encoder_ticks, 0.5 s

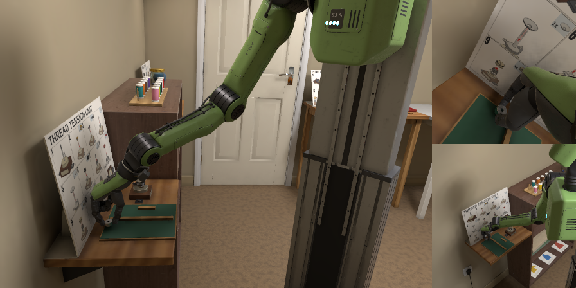R joints 6 24 69 -46 42, 484 -411 28, 0 0 -100, 78 -62 -1, 6, tips 15 31 124, 16 61 126, 7 44 68, -10 40 60. Torso joints 883. Base. Camera 849 270 516, -72 -61 -34, -66 75 4
2111,2317,2828,1530,2527,6,15,31,124,16,61,126,7,44,68,-10,40,60,883,0,0,2048

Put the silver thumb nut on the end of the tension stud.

2094,2330,2890,1485,2535,0,16,45,120,18,46,121,7,44,63,-10,42,56,883,0,0,2048
